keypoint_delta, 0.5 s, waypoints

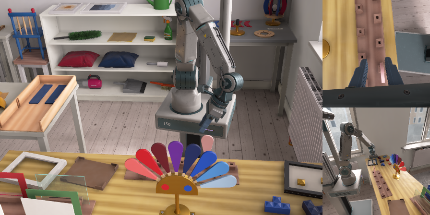R 133 802 1197, -46 89 5, 12 1 99, 31. Base. Camera 1025, -2 51 86, 100 4 0

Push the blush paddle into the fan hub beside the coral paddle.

R516523508500501501500501501 B500500500
